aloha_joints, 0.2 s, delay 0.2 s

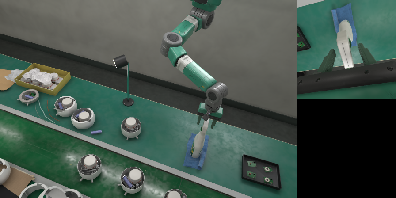R joints 20 87 -99 81 89 -80 59, 540 196 256, 0 1 -100, 4 -100 -1, 60. Torso joints 237. Base. Camera 1327 122 1140, -67 -21 -71, -35 93 6
[0.349, 1.521, -1.730, 1.417, 1.551, -1.398, 1.036, 0.54, 0.237, 0.000, 0.000, 0.000]

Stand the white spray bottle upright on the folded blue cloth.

[0.380, 1.607, -1.643, 1.496, 1.614, -1.500, 1.081, 0.54, 0.237, 0.000, 0.000, 0.000]
